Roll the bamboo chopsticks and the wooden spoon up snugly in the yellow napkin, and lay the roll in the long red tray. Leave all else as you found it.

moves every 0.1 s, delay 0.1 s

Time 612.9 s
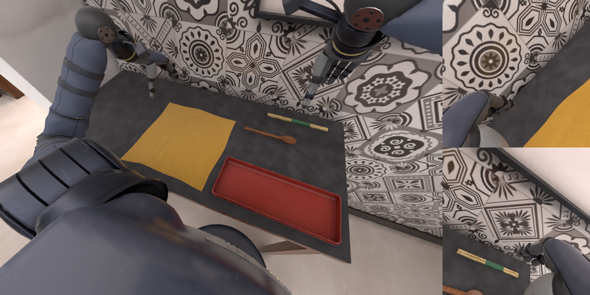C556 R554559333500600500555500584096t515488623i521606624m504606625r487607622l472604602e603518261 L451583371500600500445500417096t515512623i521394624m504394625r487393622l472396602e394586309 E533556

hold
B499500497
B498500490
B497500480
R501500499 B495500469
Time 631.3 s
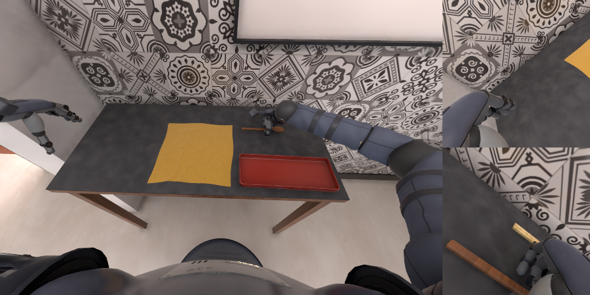C553 R549635377500600500505500600015t517526606i518568608m506544574r490540566l479539559e605572296 L387584327500600500495500400096t515512623i521394624m504394625r487393622l472396602e370587245 E503553

R500504500
hold
hold
Rt501504500i500496500
Rt500505500
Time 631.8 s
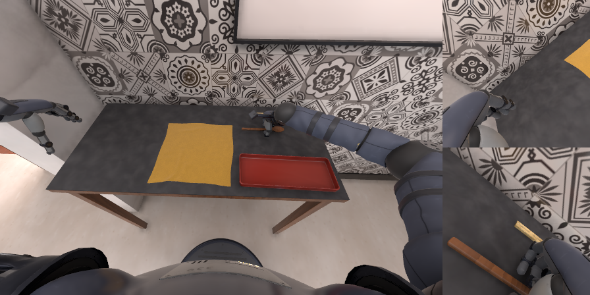C553 R549636377500600500505500600015t517526606i518568607m506544574r490540566l479539559e605573296 L387584327500600500495500400096t515512623i521394624m504394625r487393622l472396602e370587245 E503553

Ri500496500
Ri500496500
Rt500501500i500496500
Rt500501500i500496500
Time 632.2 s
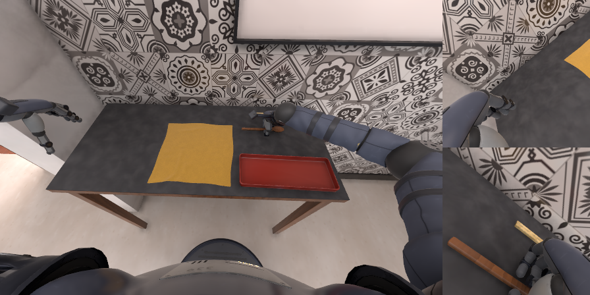C553 R549636377500600500505500600007t517531606i518563607m506544574r490540566l479539559e605573296 L387584327500600500495500400096t515512623i521394624m504394625r487393622l472396602e370587245 E503553

Rt500502500i500496500
Rt500503500i500496500
Rt500503500i500496500
Rt500503500i500496500
Rt500500499i500499499
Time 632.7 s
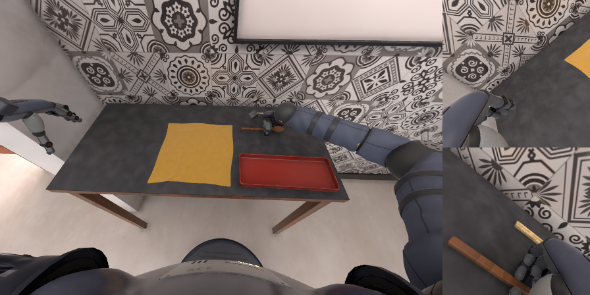C553 R549636377500600500505500600002t517534607i518559608m506544574r490540566l479539559e605573296 L387584327500600500495500400096t515512623i521394624m504394625r487393622l472396602e370587245 E503553

R500501499t501503498i501497498m500500498r500500498l500500498
Rt501505497i501495497m500500497r500500497
R500499500m500500497r500500497l501500497
R500497500t501505498i501494498m500500497r500500497
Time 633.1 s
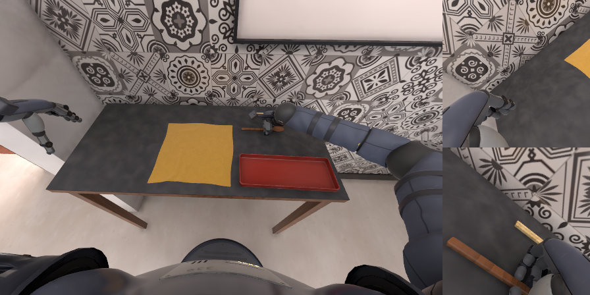C553 R549636377500600500505500600002t517534606i519558607m506544571r490540563l479539557e605573296 L387584327500600500495500400096t515512623i521394624m504394625r487393622l472396602e370587245 E503553

R499493500m500500497r500500497l501501498e501495501
R497489499m500500497r500500497l500500498e501492502
R493484496m500500497r500500497l500500498
R487480494
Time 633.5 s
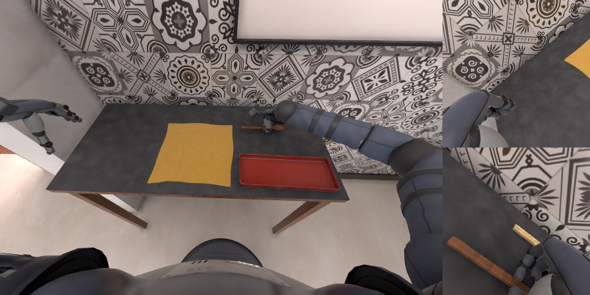C553 R548633376500600500505500600002t518534606i519558608m506544568r490540560l479540555e605571296 L387584327500600500495500400096t515512623i521394624m504394625r487393622l472396602e370587245 E503553

R480476492t500506497m500500497r500501497l500501498
R474476488
R468480486m500500497l500501498
R463487483e485495512
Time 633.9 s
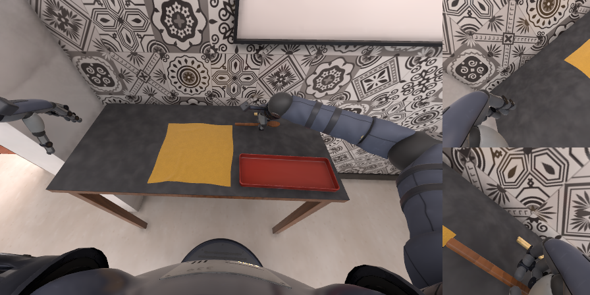C553 R539622372500600500505500600001t517534606i519558608m506544565r491541557l479541552e603568298 L387584327500600500495500400096t515512623i521394624m504394625r487393622l472396602e370587245 E503553

R458493481i501494497m500501498r499501499l500501499
R454496480500499500500
R452499479
R453499478500499500500r500502499
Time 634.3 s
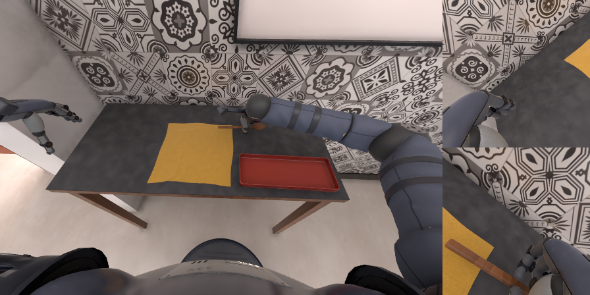C553 R520620364500600500504500600002t517534606i519558608m506545562r490541556l478542551e595568304 L387584327500600500495500400096t515512623i521394624m504394625r487393622l472396602e370587245 E503553

R453499478e466502514
R453499478499499500500
R453501479
R454504480500499500500
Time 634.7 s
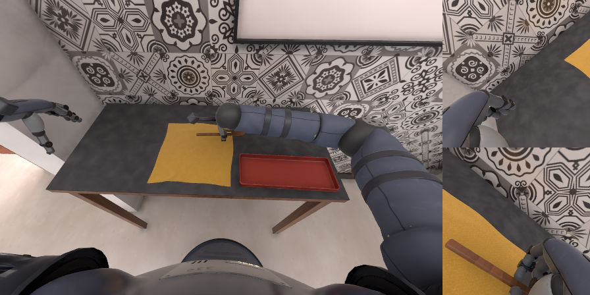C553 R499619354500600500503500600002t517534606i519558608m506545562r490543556l478542551e580570310 L387584327500600500495500400096t515512623i521394624m504394625r487393622l472396602e370587245 E503553

R457509481e462508505
R462512482e465507503
R473511487e474506501
R483509492
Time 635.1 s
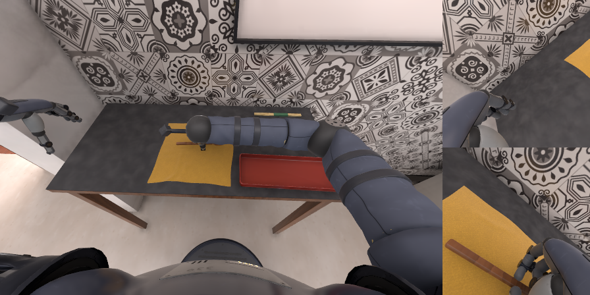C553 R481623346500600500502500600002t517534606i519558608m506545562r490543556l478542551e563573313 L387584327500600500495500400096t515512623i521394624m504394625r487393622l472396602e370587245 E503553

R492505496
hold
hold
R501503500
R501506500
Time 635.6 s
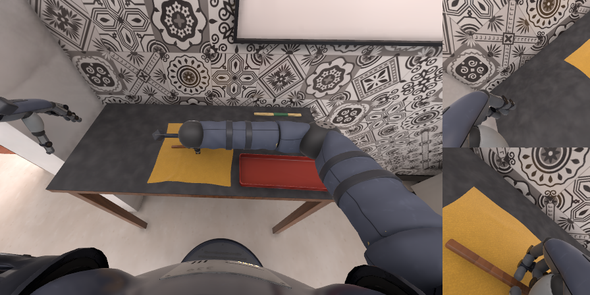C553 R478625345500600500502500600002t517534606i519558608m506545562r490543556l478542551e558574313 L387584327500600500495500400096t515512623i521394624m504394625r487393622l472396602e370587245 E503553

R501510500
R501513500
R501514500
R501514500
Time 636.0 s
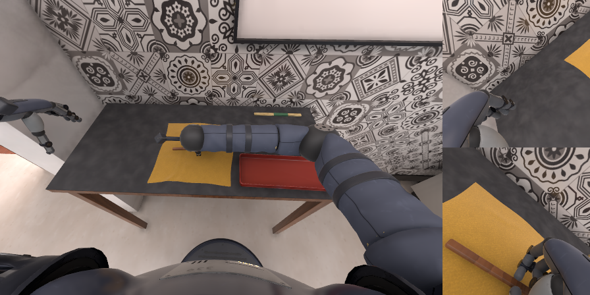C553 R478630345500600500502500600002t517534606i519558608m506545562r490543556l478542551e558578311 L387584327500600500495500400096t515512623i521394624m504394625r487393622l472396602e370587245 E503553

R501511500
R501508500
R500505500t501505498i501494496
R500503500t501504498i501495497
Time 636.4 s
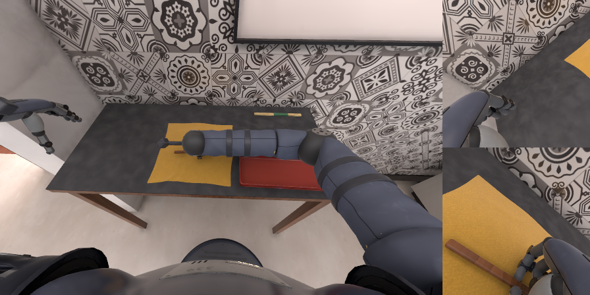C553 R478634345500600500502500600002t517534606i519558608m506545562r490543556l478542551e559579311 L387584327500600500495500400096t515512623i521394624m504394625r487393622l472396602e370587245 E503553

Rt500501499i500498499
Rt500499500i500501500
R500500500t500498500i500502500
Rt500496502i500504500
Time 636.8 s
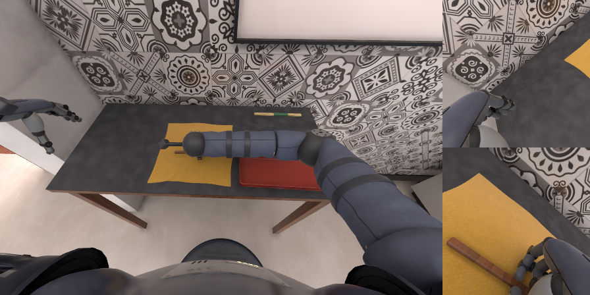C553 R478635345500600500502500600003t518534606i519558608m506545562r490543556l478542551e559580311 L387584327500600500495500400096t515512623i521394624m504394625r487393622l472396602e370587245 E503553

Rt500495501i500504500
Rt500496500i499506500m500499505r500498504l500499501
Rt500498499m500498507r500499504l501498505
Rm500499509r500498507l500499504
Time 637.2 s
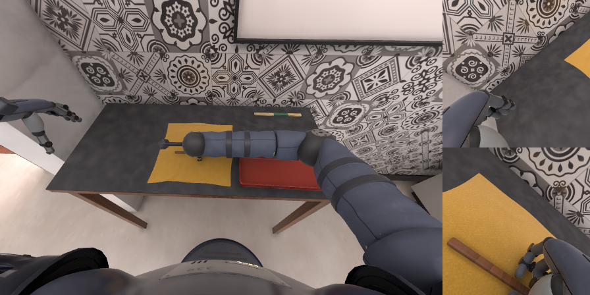C553 R478635345500600500502500600010t518529607i519563608m506545563r490542556l478541551e558580311 L387584327500600500495500400096t515512623i521394624m504394625r487393622l472396602e370587245 E503553

Rm500500506r500500504l500499503
Rm500500504r500500503l500500502
Rm500500502r500500502
Rm500500502r500500502l500500502
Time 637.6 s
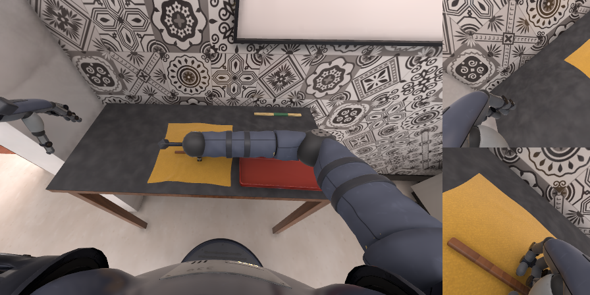C553 R478635345500600500502500600011t518528606i518566608m506543574r490541564l478540557e558580311 L387584327500600500495500400096t515512623i521394624m504394625r487393622l472396602e370587245 E503553

Rr500500502
R500499500t499496500i499504500r500500502l500500502
R500494500r500499501
R501488500r500499501l501500501
R503482501t500499500e504488504
R506477503l501499501
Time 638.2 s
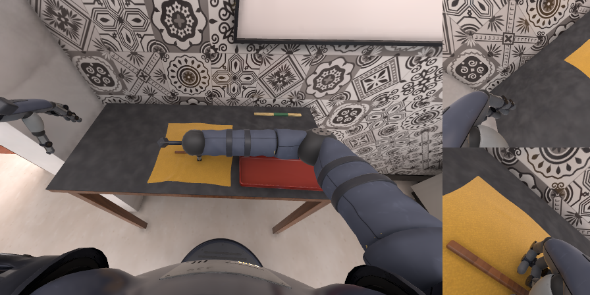C553 R478631345500600500502500600017t517524606i517570608m506543574r490540566l479540559e559577311 L387584327500600500495500400096t515512623i521394624m504394625r487393622l472396602e370587245 E503553

R516479510
R526485516
R537491523
R544496527e537491496
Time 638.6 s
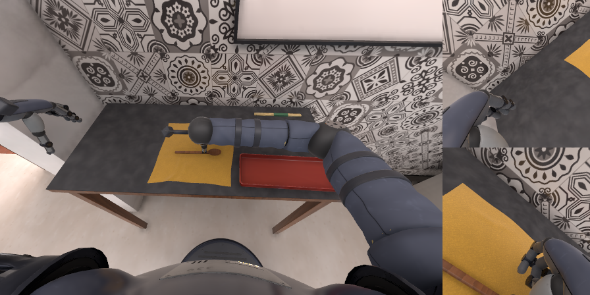C553 R485624349500600500502500600017t517524606i517570608m506543574r490540566l479539560e565574312 L387584327500600500495500400096t515512623i521394624m504394625r487393622l472396602e370587245 E503553

R546498529e537491494
R546498529e535493492
R546498528e532494491
R547498529e530494490
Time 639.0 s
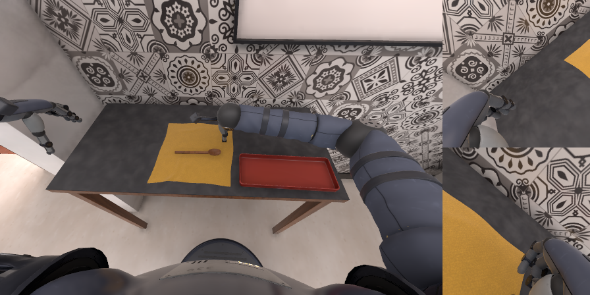C553 R507623363500600500502500600017t517524606i517570608m506543574r490540566l479539560e584570309 L387584327500600500495500400096t515512623i521394624m504394625r487393622l472396602e370587245 E503553

R547498529500501500500e527492490
R546497529
R546498528
R546498528
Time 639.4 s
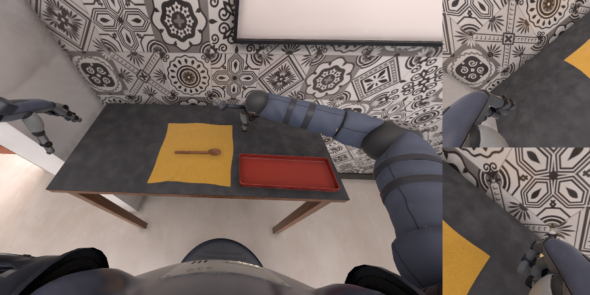C553 R525622374500600500503500600017t517524606i517570608m506543574r490540566l479539560e593567306 L387584327500600500495500400096t515512623i521394624m504394625r487393622l472396602e370587245 E503553

R546498529
R546498529
R546498528e509495495
R546498528e505494498
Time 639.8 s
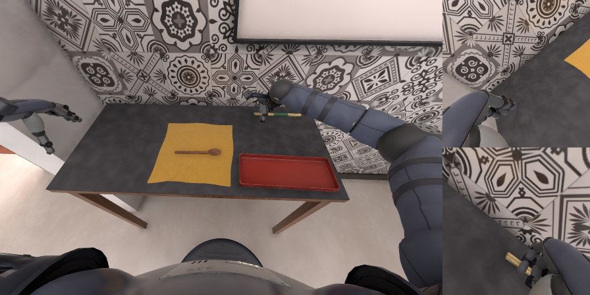C553 R545621387500600499503501600017t517524606i517570608m506543574r490540566l479539560e599566302 L387584327500600500495500400096t515512623i521394624m504394625r487393622l472396602e370587245 E503553

R544498527501501500500e501496501
R540498525e498498502
R530498519
R520499512
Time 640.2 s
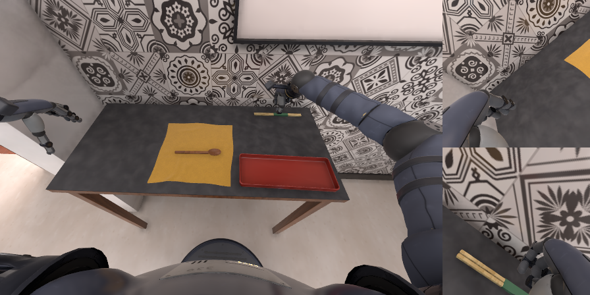C553 R564620399500600500503500600017t517524606i517570608m506543574r490540566l479539560e599564302 L387584327500600500495500400096t515512623i521394624m504394625r487393622l472396602e370587245 E503553

R509500506
R502499502
hold
hold
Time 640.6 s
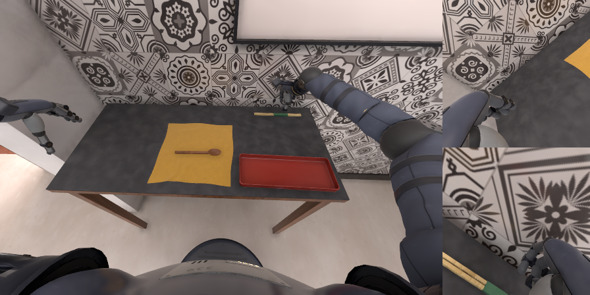C553 R570620402500600500503500600017t517524606i517570608m506543574r490540566l479539560e598564303 L387584327500600500495500400096t515512623i521394624m504394625r487393622l472396602e370587245 E503553

R500505500
R500511500
R499518500
R499523500
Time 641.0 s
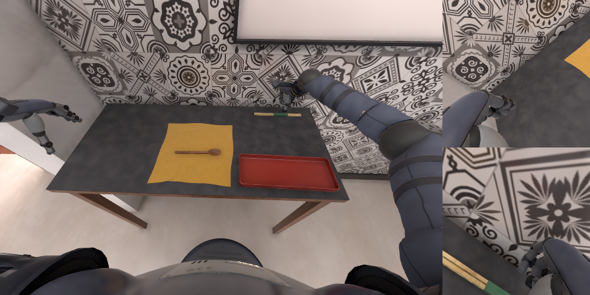C553 R570622402500600500504500600017t517524606i517570608m506543574r490540566l479539560e598565303 L387584327500600500495500400096t515512623i521394624m504394625r487393622l472396602e370587245 E503553

R499525500
R499523500
R500517500
R500511500
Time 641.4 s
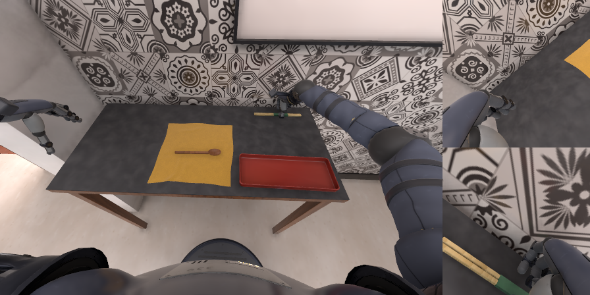C553 R569633402500600500504500600017t517524606i517570608m506543574r490540566l479539560e595570303 L387584327500600500495500400096t515512623i521394624m504394625r487393622l472396602e370587245 E503553

R500507500
R500505500
hold
hold
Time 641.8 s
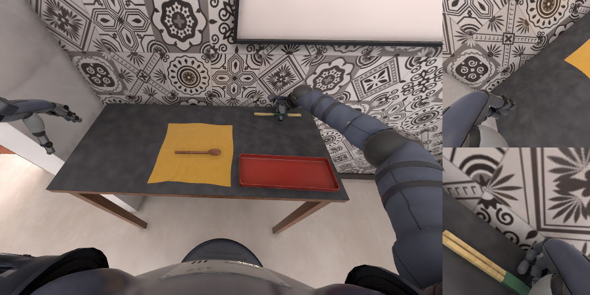C553 R569636402500600500504500600017t517524606i517569607m506543574r490540566l479539560e594572303 L387584327500600500495500400096t515512623i521394624m504394625r487393622l472396602e370587245 E503553

Rt500504500i500496500 L500500500
Rt501505500
Ri501496500
Ri500496501
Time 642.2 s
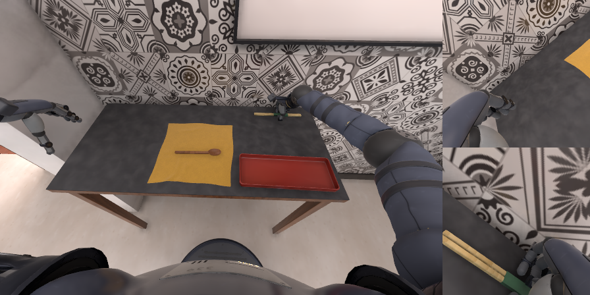C553 R569636402500600500504500600011t517528606i517566607m506543574r490540566l479539560e594572303 L387584327500600500495500400096t515512623i521394624m504394625r487393622l472396602e370587245 E503553

Ri500496501
Rt500502500i500496500
Rt500503500i501495500
Rt500503500
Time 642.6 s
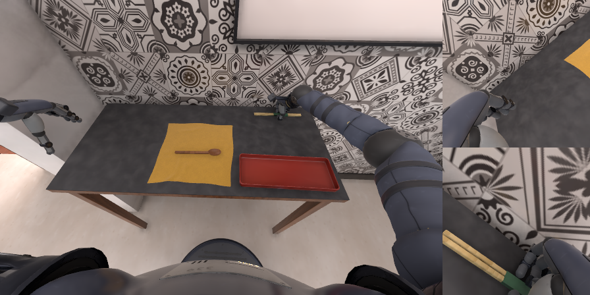C553 R569636403500600500504500600008t518530606i518562607m506543574r490540566l479539560e594572303 L387584327500600500495500400096t515512623i521394624m504394625r487393622l472396602e370587245 E503553

Rt500503500i501496500
Rt500500499i500499500
Rt500502499i500498499m500500498r500500498l500501498
Rt500504498i500495498m500500497r500500497l500500497
R500501499t501505498m500500497
R500500499t501506498i501494498m500500497r500500497l501500497
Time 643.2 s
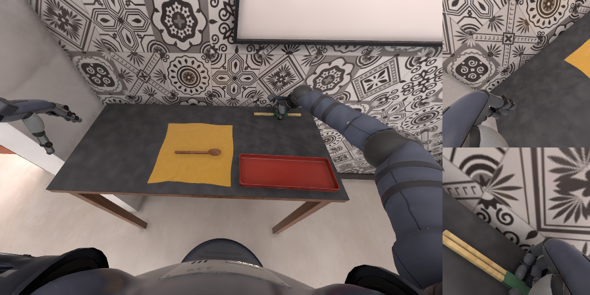C553 R569636402500600500504500600005t518532606i518560607m506543573r490540565l479539558e594572303 L387584327500600500495500400096t515512623i521394624m504394625r487393622l472396602e370587245 E503553

R500498499m500500497r500500497
R500494499i501493497m500500497r500500497l501501498
R498490499m500500497r500500497l500500498
R493486496e506490500
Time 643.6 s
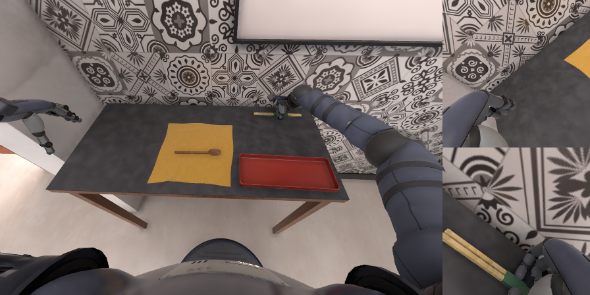C553 R569634402500600500504500600004t518532606i518560608m506543568r490540561l479540555e595571303 L387584327500600500495500400096t515512623i521394624m504394625r487393622l472396602e370587244 E503553

R487483492t500506497m500500497r500501497l500500498
R481479488
R475478485m500500497l500501498
R472480483m500501498r499501498
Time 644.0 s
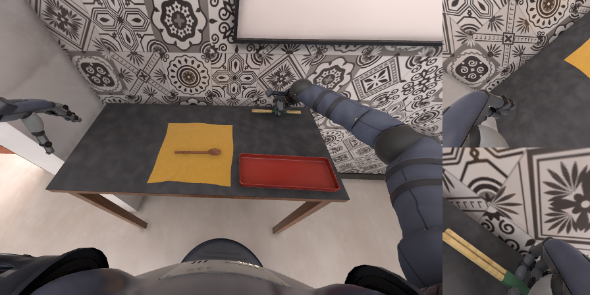C553 R562626398500600500504500600004t518532606i518560608m506543565r491541558l479540553e599566302 L387583327500600500495500400096t515512623i521394624m504394625r487393622l472396602e370587245 E503553

R468484481
R463489478
R459494476m500501499r500502499l500501499
R457497475e492499505
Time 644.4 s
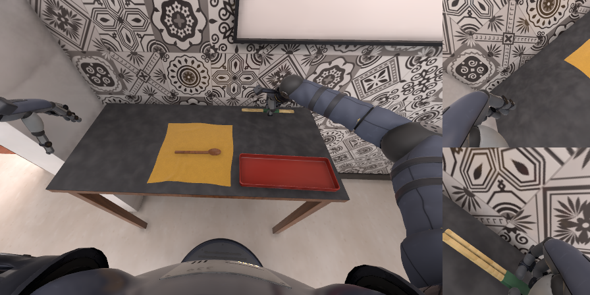C553 R550620390500600501504499600005t518532606i518560608m506544563r490541556l478540551e599565302 L387583327500600500495500400096t515512623i521394624m504394625r487393622l472396602e370587245 E503553

R456499474499499500500e488500507
R456499473e485502508
R455500473e482503509
R456499474e479503510
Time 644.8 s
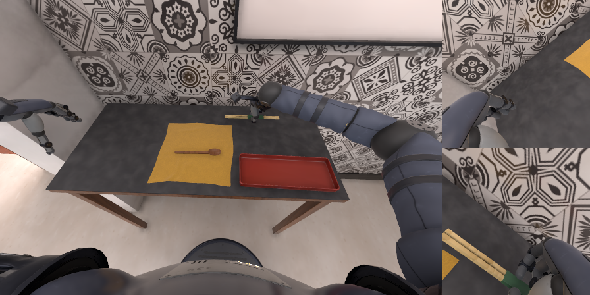C553 R530620379500600500503500600005t518532606i518560608m506545563r490543556l478541551e594566305 L387584327500600500495500400096t515512623i521394624m504394625r487393622l472396602e370587245 E503553

R456499474e477503510
R455500473e475503510
R456500473500499500500
R456499473
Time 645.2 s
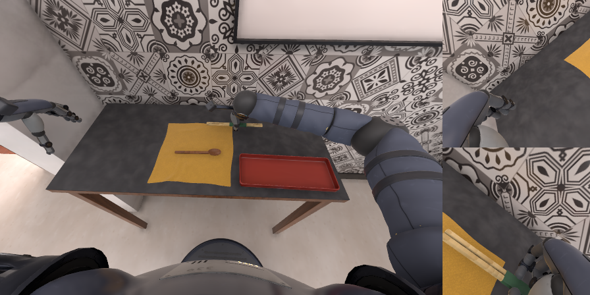C553 R511619367500600500503500600005t518532606i518560608m506545563r490543556l478541551e584567309 L387584327500600500495500400096t515512623i521394624m504394625r487393622l472396602e370587245 E503553

R456499473
R456502474e465504507
R457506474e463505505
R459510476e463507503
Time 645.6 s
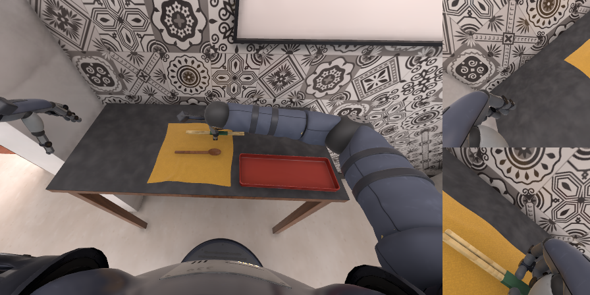C553 R489620354500600500502500600005t518532606i518560608m506545563r490543556l478541551e566570313 L387584327500600500495500400096t515512623i521394624m504394625r487393622l472396602e370587245 E503553

R464513478
R474511484
R483507490
R492503495
